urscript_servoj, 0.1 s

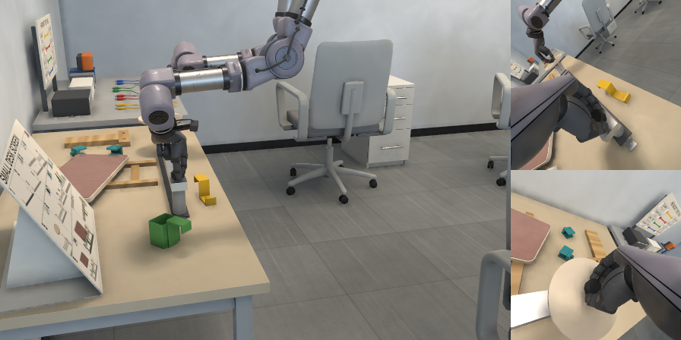R joints 2 -9 85 -33 -57 44, 484 -261 893, 1 1 -100, 81 -58 0, 25, tips 15 26 124, 22 66 125, 5 66 125, -12 43 55, -28 40 51. L joints 19 12 67 47 -98 -106, 439 278 865, -1 0 -100, 23 97 0, 23, tips 19 -28 124, 22 -65 125, 5 -66 125, -12 -43 56, -28 -40 51. Torso joints 628. Base. Camera 451 1587 1336, -15 -93 -34, -99 16 -1
servoj([0.0279, -0.1603, 1.4789, -0.5839, -1.0017, 0.7753]) # right
rq_move(189) # right
set_thumb([0.015, 0.026, 0.124]) # right
set_index([0.022, 0.066, 0.125]) # right
set_middle([0.005, 0.066, 0.125]) # right
set_ring([-0.012, 0.043, 0.055]) # right
set_little([-0.028, 0.040, 0.051]) # right
servoj([0.3361, 0.2092, 1.1706, 0.8170, -1.7187, -1.8483]) # left
rq_move(195) # left
set_thumb([0.019, -0.028, 0.124]) # left
set_index([0.022, -0.065, 0.125]) # left
set_middle([0.005, -0.066, 0.125]) # left
set_ring([-0.012, -0.043, 0.056]) # left
set_little([-0.028, -0.040, 0.051]) # left
set_torso([0.628])
set_base([0.000, 0.000, 0.0000])

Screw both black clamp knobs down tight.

servoj([0.0221, -0.1514, 1.4923, -0.5546, -0.9939, 0.7352]) # right
set_thumb([0.015, 0.025, 0.124]) # right
set_index([0.022, 0.067, 0.125]) # right
set_middle([0.005, 0.067, 0.125]) # right
set_ring([-0.012, 0.042, 0.056]) # right
set_little([-0.027, 0.040, 0.051]) # right
servoj([0.3325, 0.2116, 1.1753, 0.8201, -1.7172, -1.8442]) # left
rq_move(194) # left
set_thumb([0.019, -0.027, 0.124]) # left
set_index([0.022, -0.066, 0.125]) # left
set_middle([0.005, -0.067, 0.125]) # left
set_ring([-0.012, -0.043, 0.055]) # left
set_little([-0.027, -0.040, 0.051]) # left
